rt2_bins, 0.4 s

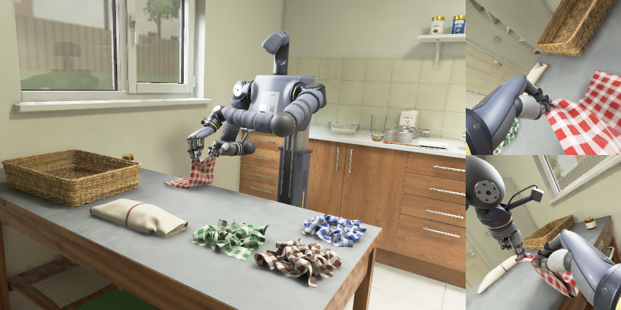R 435 -19 145, 86 43 -27, 50 -80 33, 0, tips 15 37 127, 24 47 125, 6 47 125, -10 43 56, -22 42 51. L 559 20 146, 16 17 -97, -98 10 -14, 0, tips 15 -38 125, 25 -49 125, 7 -52 127, -10 -43 56, -22 -42 51. Base. Camera 1388 1188 463, -65 -73 -21, -75 66 4

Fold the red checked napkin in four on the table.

0 133 109 110 140 134 125 255 128 128 128 128 128 128 128 128 128 128 128 128 128 128 128 133 109 110 145 126 128 255 128 128 128 128 128 128 128 128 128 128 128 128 128 128 128 128 128 128
